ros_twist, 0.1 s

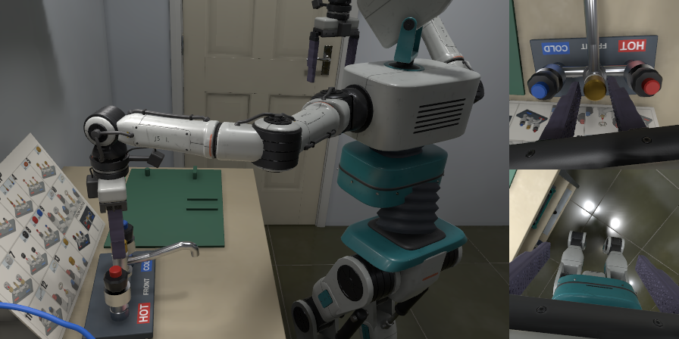R 302 40 362, 0 0 -100, 0 -100 0, 128. L 62 749 132, 0 0 -100, -97 24 0, 41. Base. Camera -692 910 685, 76 -48 -45, -51 -86 6

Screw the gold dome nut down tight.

right_twist: {linear: {x: 0.000, y: 0.000, z: 0.000}, angular: {x: 0.00, y: 0.00, z: 0.00}}
right_gripper: {position: 0.128}
left_twist: {linear: {x: 0.000, y: 0.000, z: 0.000}, angular: {x: 0.00, y: 0.00, z: 2.18}}
left_gripper: {position: 0.041}
cmd_vel: {linear: {x: 0.000, y: 0.000}, angular: {z: 0.00}}
